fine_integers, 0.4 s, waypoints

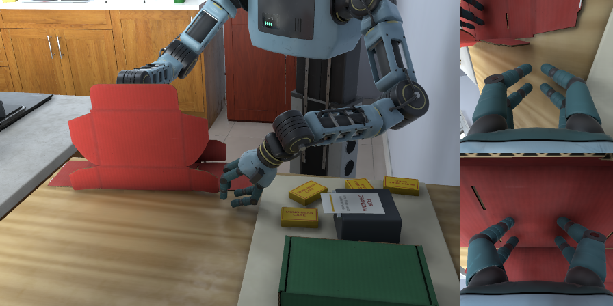R 578 -98 21, 16 13 -98, -63 78 0, 63, tips 18 -40 131, 19 39 130, -19 40 131, -19 -40 131. L 526 184 37, 23 -59 -78, -49 62 -62, 13, tips 19 14 131, 19 -14 131, -19 -14 131, -19 15 131. Base. Camera 1214 876 616, -63 -64 -44, -70 72 -3
57810,-9794,2108,-9786,27755,972,6336,1804,-4050,13093,1857,3907,13048,-1857,3957,13130,-1857,-3972,13129,52573,18432,3742,-8643,27837,-10337,1259,1895,1433,13108,1857,-1446,13078,-1857,-1412,13095,-1857,1457,13126,0,0,0

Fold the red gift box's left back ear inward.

57841,-9921,1014,-9791,27757,982,6386,1891,-3979,13173,1857,4074,13131,-1857,3964,13128,-1857,-4007,13129,55566,14063,3170,-8602,27712,-10677,1289,1895,1453,13114,1857,-1468,13088,-1857,-1434,13105,-1857,1493,13138,-4,5,-1
